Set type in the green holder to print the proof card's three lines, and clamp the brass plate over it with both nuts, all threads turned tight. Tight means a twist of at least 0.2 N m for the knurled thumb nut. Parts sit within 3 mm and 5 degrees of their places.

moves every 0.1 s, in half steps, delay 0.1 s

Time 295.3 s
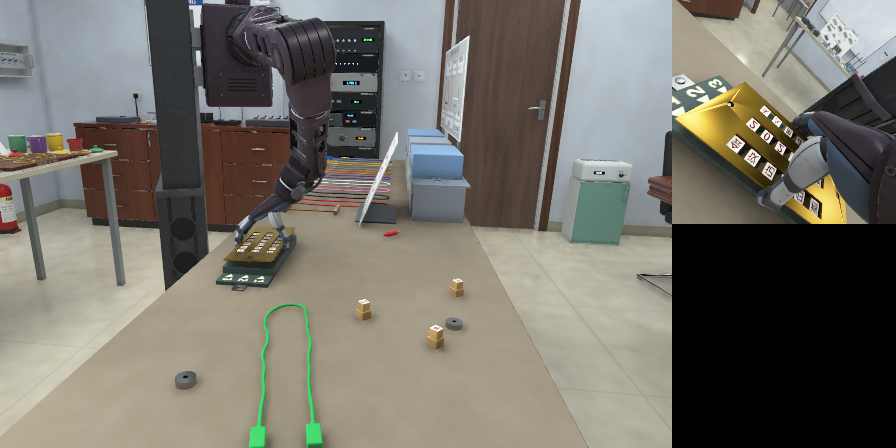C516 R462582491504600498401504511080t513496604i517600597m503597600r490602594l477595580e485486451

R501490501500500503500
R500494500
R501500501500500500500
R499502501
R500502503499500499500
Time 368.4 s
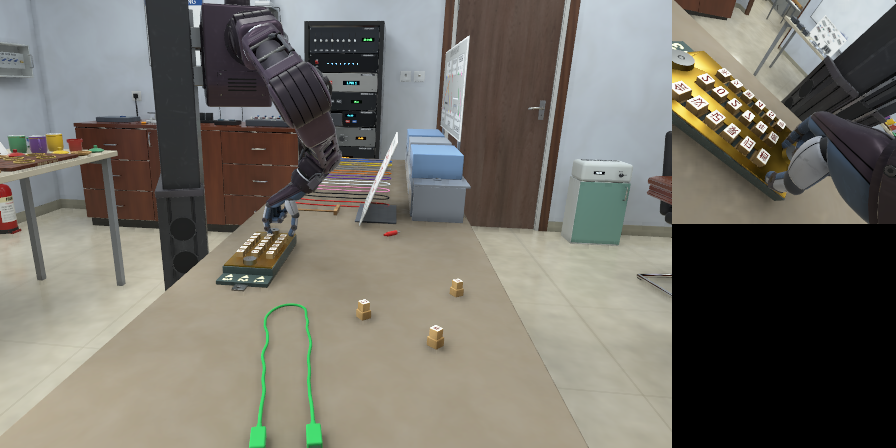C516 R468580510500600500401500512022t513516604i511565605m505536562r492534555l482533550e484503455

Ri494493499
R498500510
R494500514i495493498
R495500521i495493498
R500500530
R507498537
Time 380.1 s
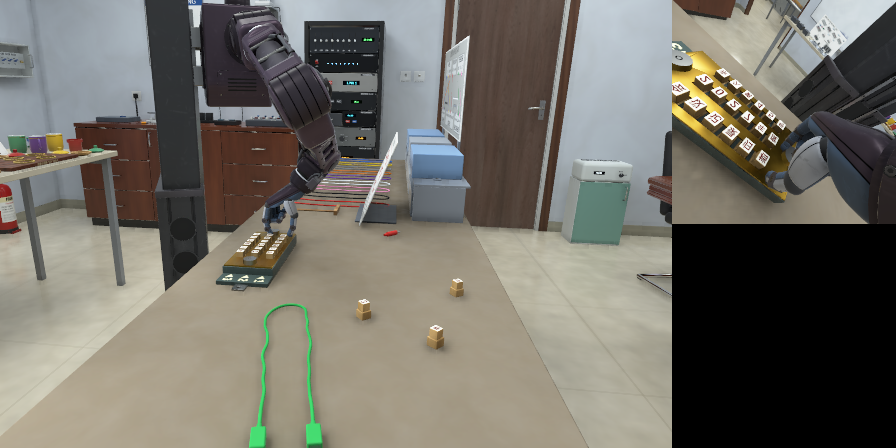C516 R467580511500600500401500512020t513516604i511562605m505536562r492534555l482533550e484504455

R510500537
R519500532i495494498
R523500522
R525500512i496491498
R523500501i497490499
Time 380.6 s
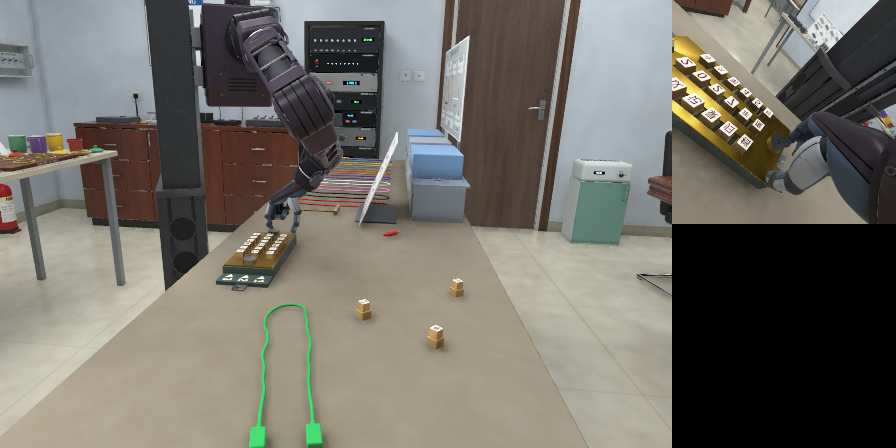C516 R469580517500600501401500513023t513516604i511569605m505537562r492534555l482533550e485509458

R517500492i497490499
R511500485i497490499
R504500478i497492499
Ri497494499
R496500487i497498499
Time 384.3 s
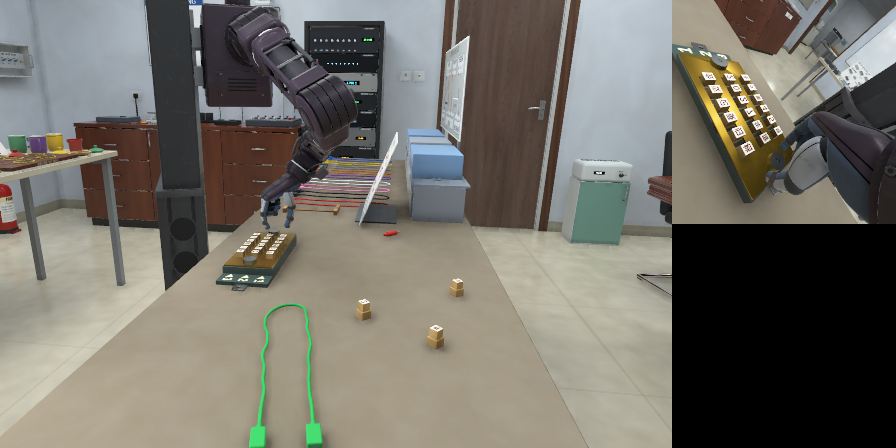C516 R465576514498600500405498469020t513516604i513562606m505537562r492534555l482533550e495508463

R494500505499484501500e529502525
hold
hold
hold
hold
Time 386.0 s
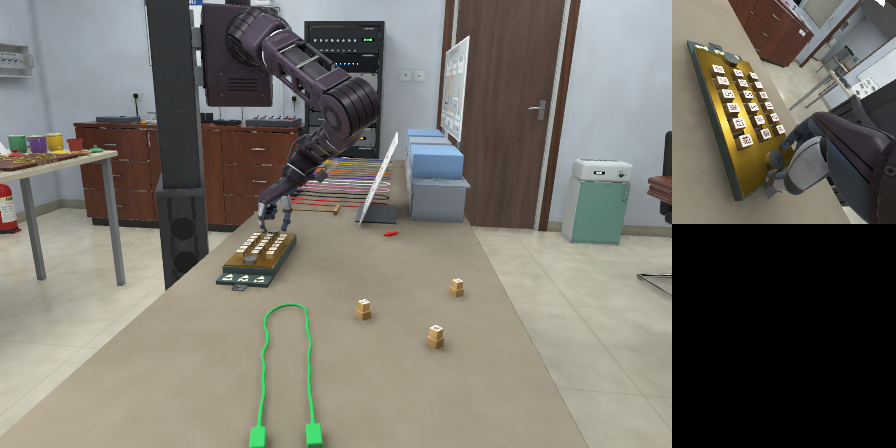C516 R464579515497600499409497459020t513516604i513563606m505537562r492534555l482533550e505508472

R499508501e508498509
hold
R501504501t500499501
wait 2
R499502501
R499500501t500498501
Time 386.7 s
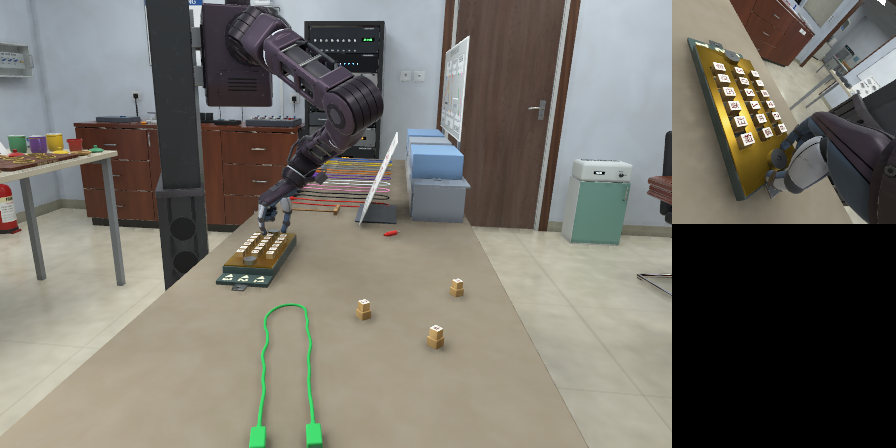C516 R464580515498600500409498459020t513517604i513563606m505537562r492534555l482533550e507508474

Rt500497501
hold
Rt499497500
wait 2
Rt500505500i500493500
Rt500506500
Ri500493500
Rt500507499i500493499
Rt500506499i500498499
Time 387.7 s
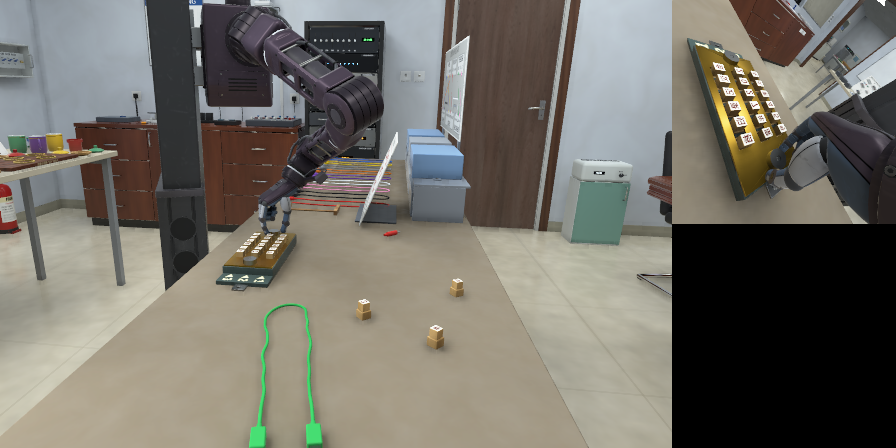C516 R464580515498600500409498459015t513519605i513557606m505537562r492534555l482533550e507508474

Rt500506499
Rt500501500i500497500
Rt501512497i502484496m500500499r500500499l501500499
Rt503524491i505472489m500500497r500500497l501500498
Rt504533484i507465481
Ri507467482m500500497l501500498
R501500501t504533484i507466481m500500497r500500498l501500498
Rr500500498
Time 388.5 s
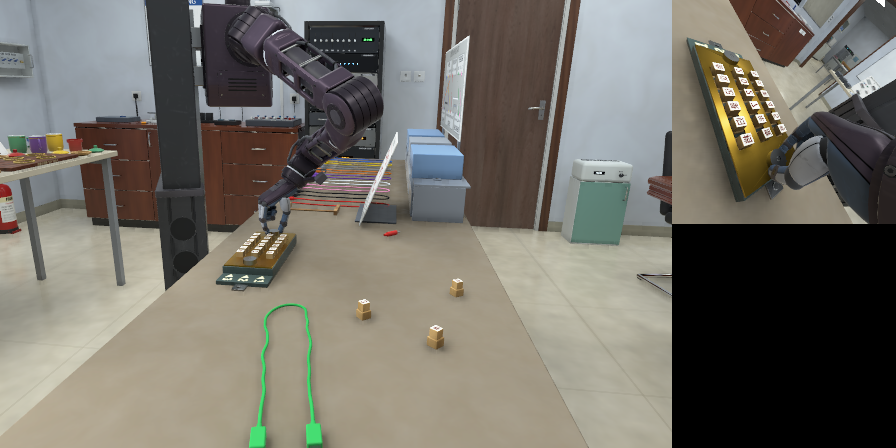C516 R463580515497600499409497459008t513524604i513554605m505537559r492534553l483533548e507508474

Rm500500497r500500498l500500498
hold
Rm500500498r500500498l500500498
R501500501500510500500m500500498r500500498
R501500501500522500500
R501500501500530500500
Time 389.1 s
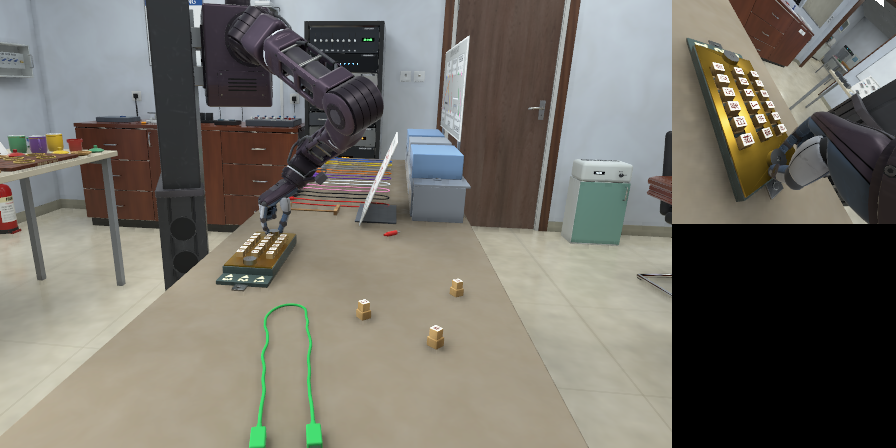C516 R464580515497600499408497460008t513524604i513554605m505537555r492534549l483533545e507508473

R501500501500532500500t505532485m500501499r499501499l500501499
R501500501500532500500
R501500501500532500500
R501500501500532500500
R501500501500532500500t507532485m500500499r500501499l500501500
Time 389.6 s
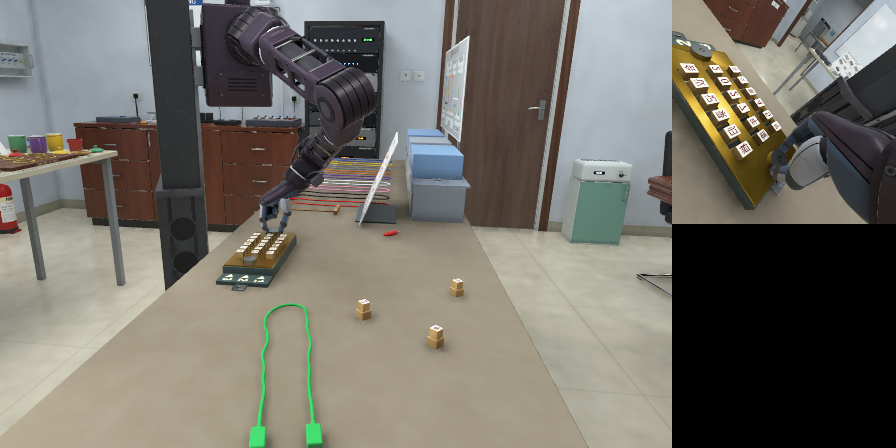C516 R464580515497600500401497485008t511524604i513554606m505538553r491534548l482534543e502504467

R500500503500532500500
R500500503500532500500
R499500501500532500500
R500500500500532500500
R500500500500532500500t508533485i506466482r500501499l500501499
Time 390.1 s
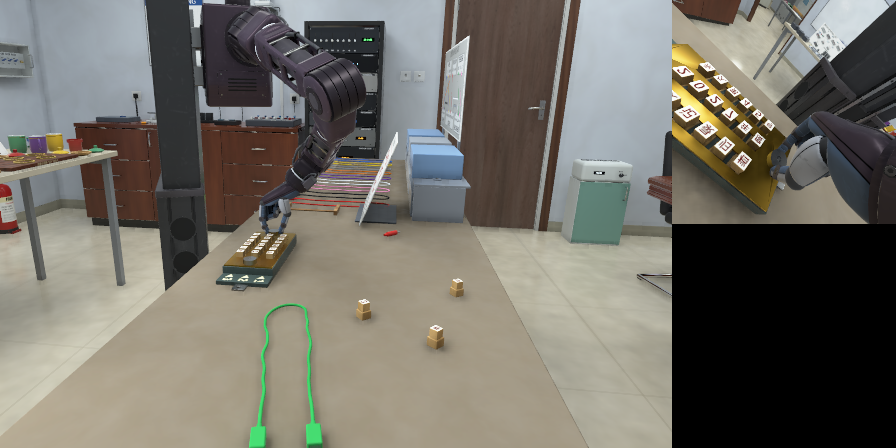C516 R464580515497600501401497511008t510524604i513554606m505538552r491535548l482535543e498501462

R500500503500532500500
R500500503499532499500
R500500503500532500500t510533484
R500500503500532500500
R501500501500530500500
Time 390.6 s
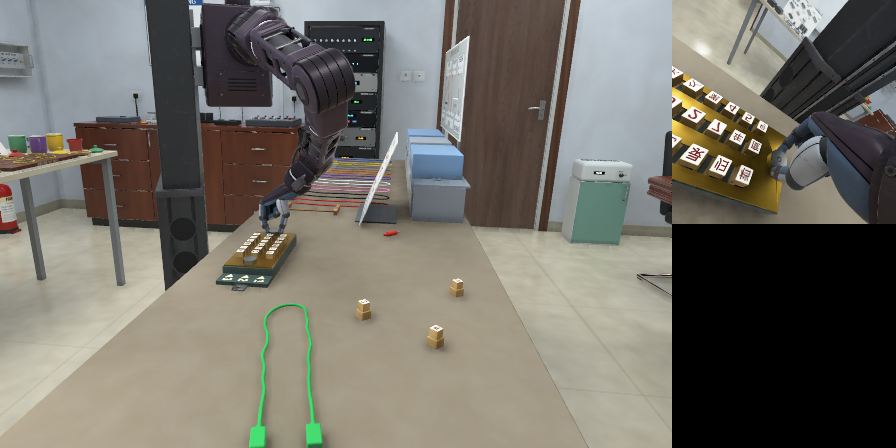C516 R463580515497600501407497536009t510524604i514554606m505538552r492536547l482536542e493497457

R501500501500524500500
R500500503500518500500
R500500503500512500500t511533484i506467482
R499500501500512500500
R501500501500512500500
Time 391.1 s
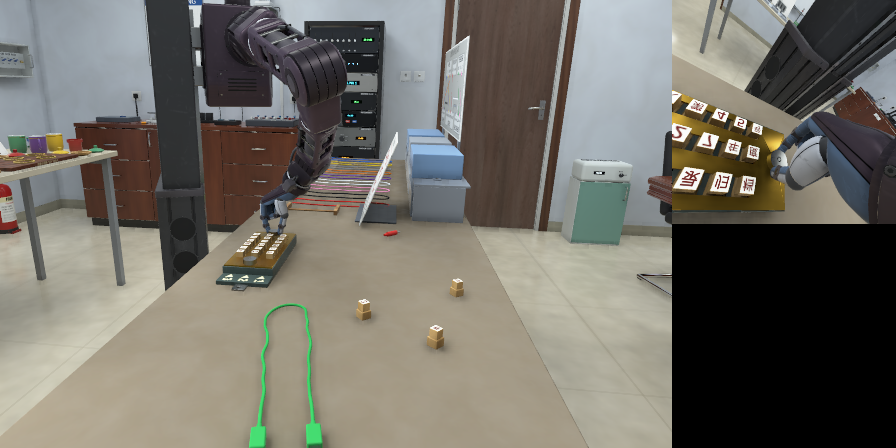C516 R464580515497600502415497552009t510524604i514554606m505538552r492536547l482536542e490495455

R499500501500512500500
R500500503500510500500t512533483
R500500503500510500500
R501500501500512500500
R499500501500512500500
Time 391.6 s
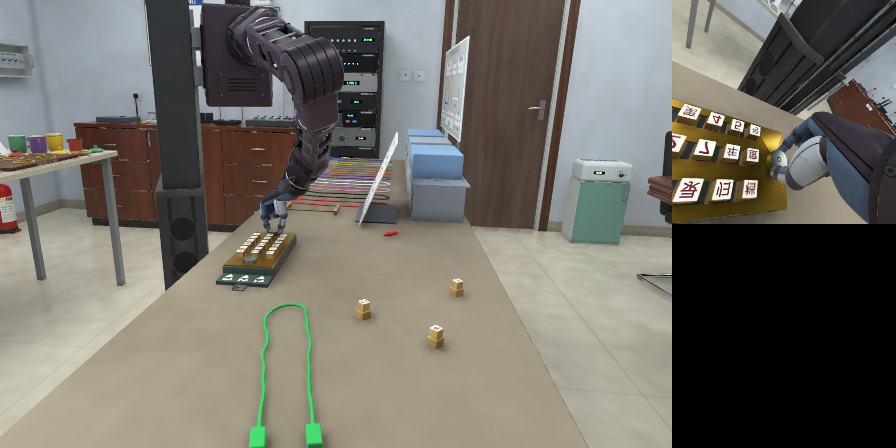C516 R464580515498600502419497559009t510524604i514554606m505538552r492536547l482536542e489493454

R499500501500512500500
R499500501500512500500
R500500500500512500500t512534483
R499500501500512500500
R500500503500512500500
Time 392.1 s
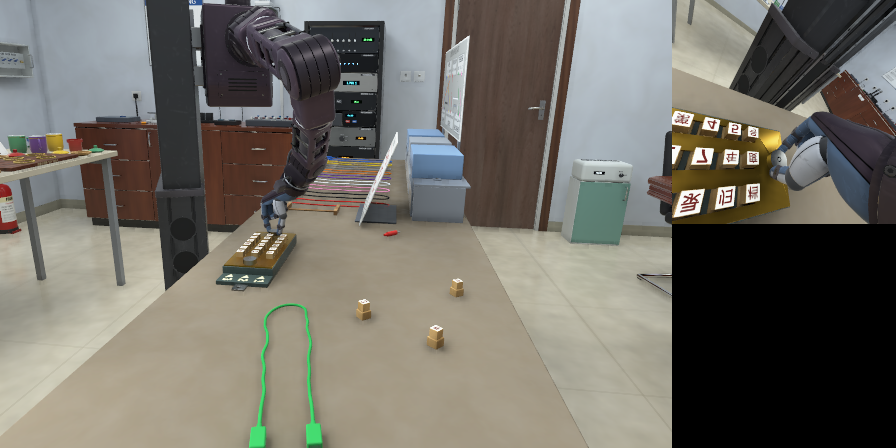C516 R464580515498600502425497566009t510524604i514554606m505538552r492536547l482536542e487492453

R499500501499512499500
R499500501499512499500
R499500501500512500500t514534483
R501500501500512500500
R499500501500512500500
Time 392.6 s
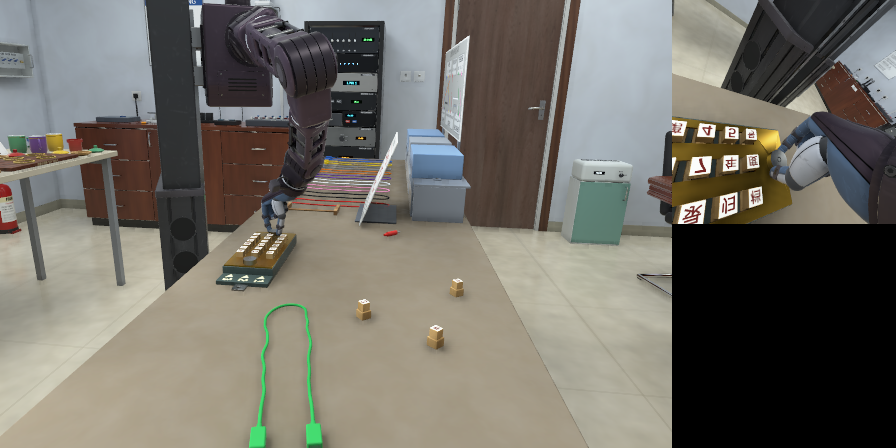C516 R464580515498600502431497572009t513524604i513554605m505538552r492536547l482536542e486491452

R497500500500510500500
R497500500500512500500
R497500500500512500500
R497500500500512500500
hold
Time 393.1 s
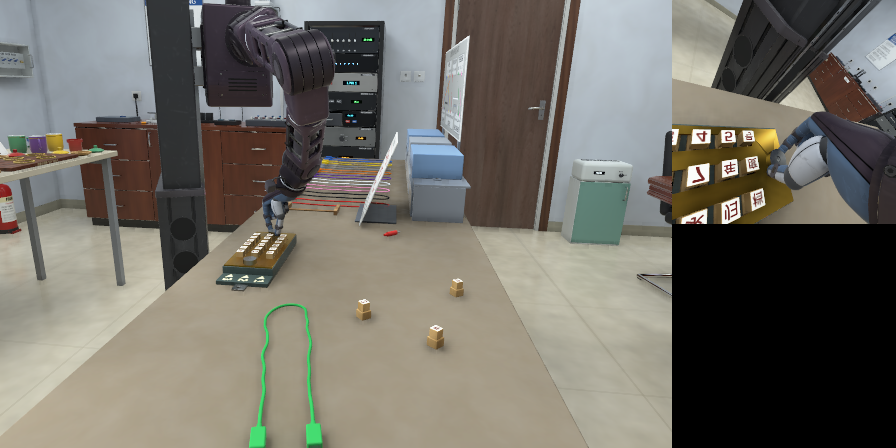C516 R464580515499600503438497578009t514523604i513554605m505538552r492536547l482536542e485490451

hold
hold
R499500501499508501500
R499500501499514501500
R499500501500518500500
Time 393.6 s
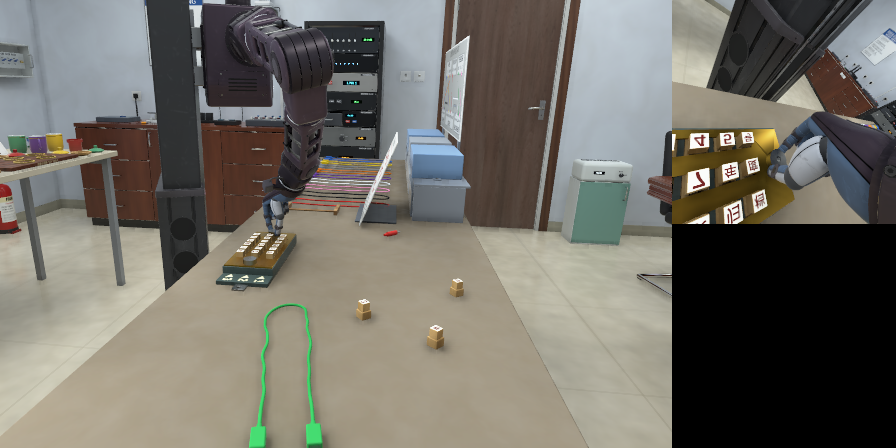C516 R464580515499600503441497581009t513523604i513554605m505538552r492536547l482536542e485490451

R499500501500518500500
R499500501500518500500
R500500503500518500500
R500500503500518500500
R499500501500518500500
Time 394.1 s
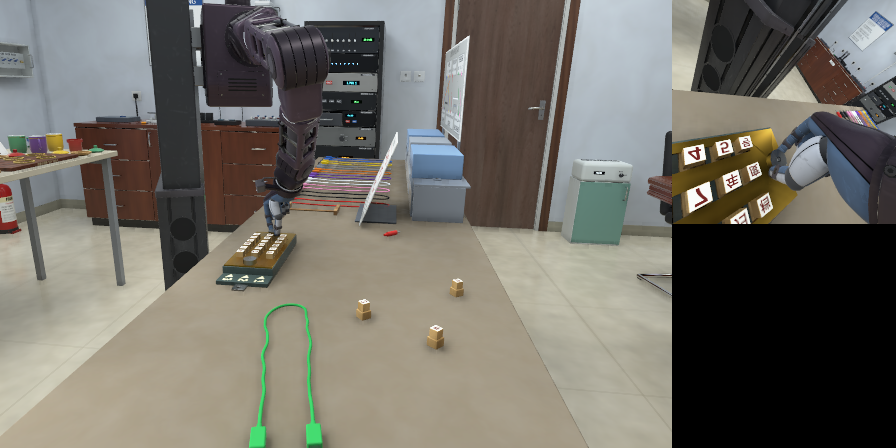C516 R464580515499600503452497588009t511524604i514554606m505538552r492536547l482536542e483489450

R500500500500518500500
R501500501500516500500
R500500503500514500500
R499500501500510500500t509534483i507468483
R497500500500508500500
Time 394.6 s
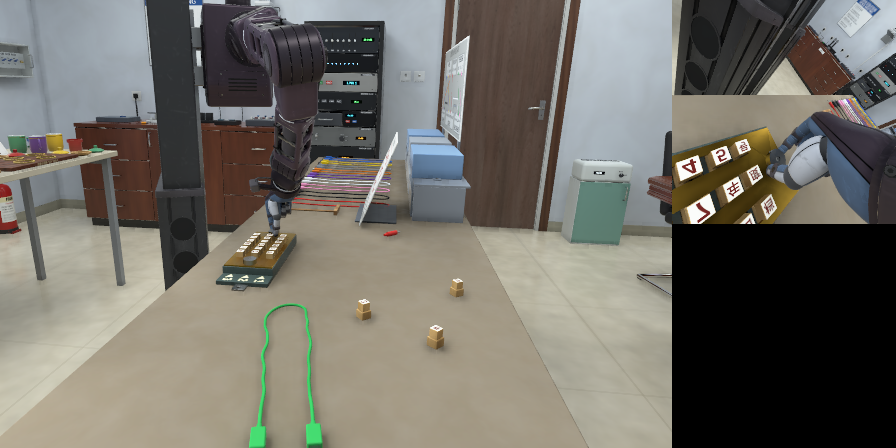C516 R464580515499600503463497593009t515523604i513553605m505538552r492536547l482536542e482488450

R499500501500506500500
R499500501500506500500
R499500501500506500500
hold
hold
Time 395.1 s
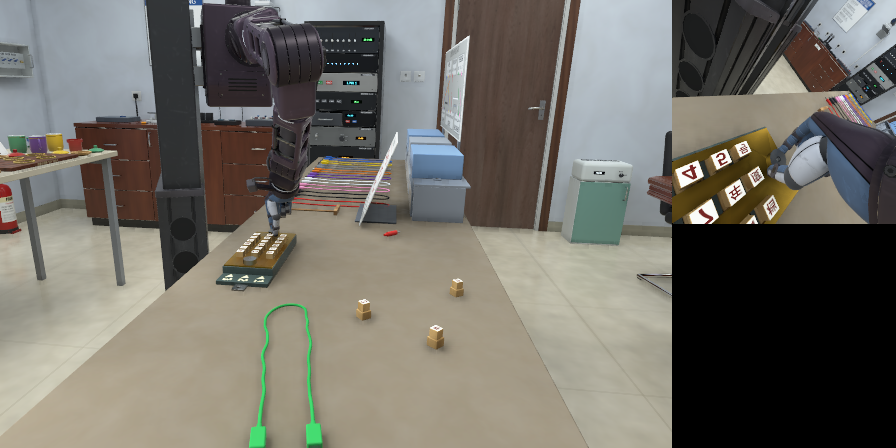C516 R464580515500600503467497594009t514523604i513554605m505538552r492536547l482536542e481488449

hold
Rt508527489i505475489
Rt503510498i501491498
Rt500499500i500501500
Rt501497500i500503500
Rt501495500i500505500
Rt501491500i500509500m500499504r500499503l500499503
Rm500499505
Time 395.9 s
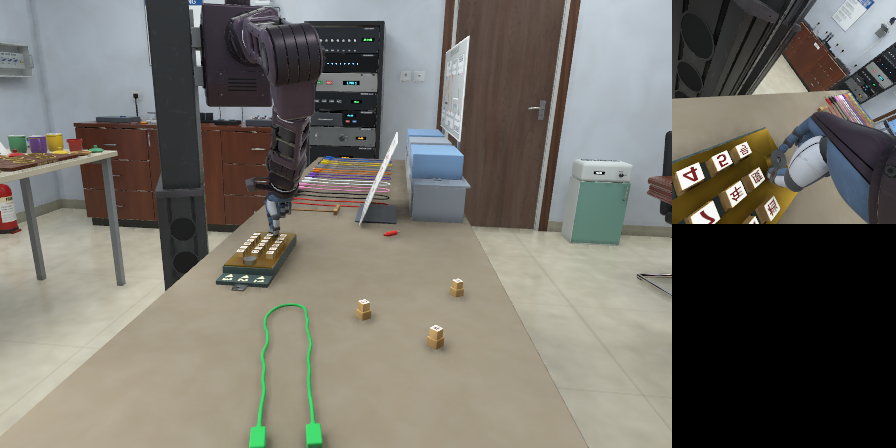C516 R464580515499600503468497595015t513520604i513558606m505538552r492536547l482536542e481488449

Rt500493500i500504500r500498506l500499504
Rm500500505l501498503
Rm500500505r500500503l501498503
Rm500500505r500500503
Rt500499500r500500502l500499502
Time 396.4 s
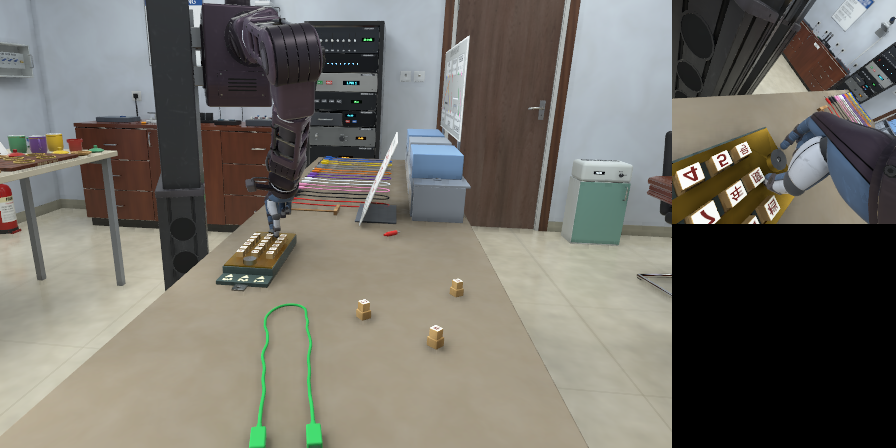C516 R464580515499600503468497595024t513513604i513564606m505536560r492534553l482533548e481488449

Rt500500501
Rt500501500r500500501l500500501
Rl500501501
Rt500501500
R500500503500498500500t500502500
R500500503500492500500
R500500503500480500500t499502500
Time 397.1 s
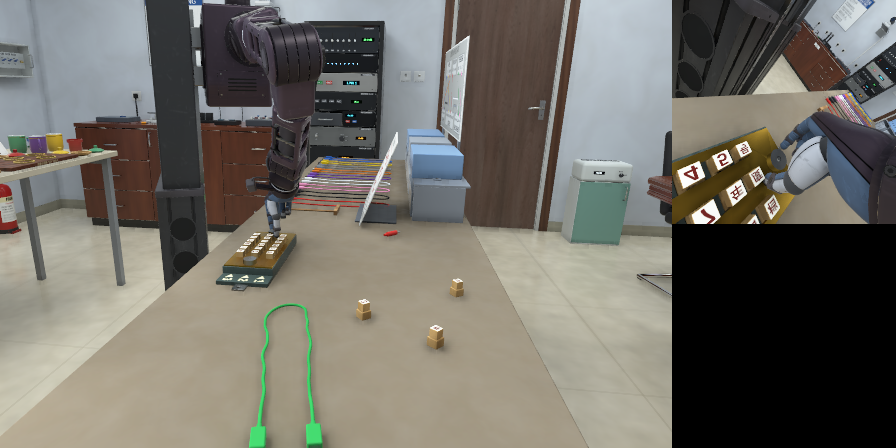C516 R464580515499600503467497594023t513514604i513564606m505537562r492534555l482533550e481488449

R498498504500466500500
R498496504500452500500t499501500
R498494504499442501500e529512514
R500494503499434501500
R501494504500426500500
